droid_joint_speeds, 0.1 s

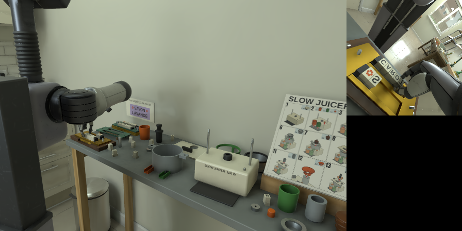R joints 92 2 72 64 -44 -83 -108, 425 108 886, 1 1 -100, -94 34 -1, 12, tips 13 22 104, 13 55 105, 6 37 55, -8 35 49. Torso joints 765. Base. Camera -548 -673 1331, 91 30 -28, 32 -95 2

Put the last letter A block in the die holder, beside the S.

[0.17, 0.10, 0.06, 0.15, 0.10, -0.03, 0.16, 0.74, 0.000, -0.022, 0.000, 0.002, 0.026, 0.000, 0.000, 0.000, 0.000, 0.000, -0.005, 0.019, 0.000, 0.000, 0.000, 0.00]
